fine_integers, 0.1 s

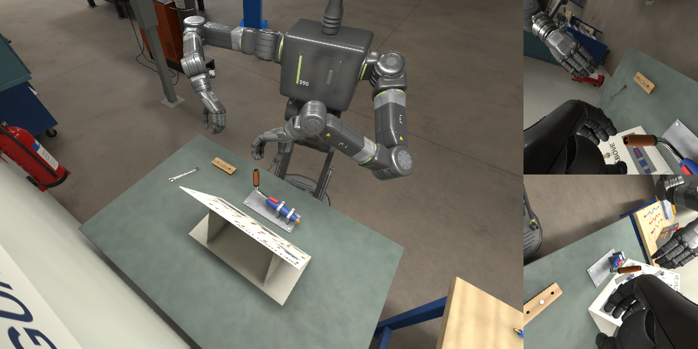R 332 -310 242, 42 -11 -90, 1 99 -12, 29, tips 15 25 124, 21 69 125, 3 68 125, -13 68 121, -27 71 110. L 404 -47 262, 40 -9 -91, 26 97 2, 36, tips 15 -21 125, 21 -72 125, 4 -73 125, -12 -73 122, -27 -74 110. Base. Camera 916 159 878, -57 -25 -79, -42 91 1
33191,-31005,24169,-172,27081,-1603,2871,1501,2486,12419,2105,6877,12521,347,6838,12513,-1272,6849,12116,-2712,7102,10961,40428,-4684,26161,3632,26978,-531,3649,1541,-2102,12457,2114,-7246,12524,411,-7255,12536,-1248,-7282,12161,-2735,-7442,10967,0,0,0

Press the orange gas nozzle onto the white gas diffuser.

33165,-30927,24199,-177,27070,-1623,2901,1500,2390,12443,2102,6892,12510,349,6911,12512,-1270,6853,12113,-2706,7049,10962,38939,-302,27680,3636,27011,-511,3668,1530,-2113,12457,2089,-7277,12530,415,-7256,12469,-1245,-7264,12122,-2716,-7370,10947,-1,3,2
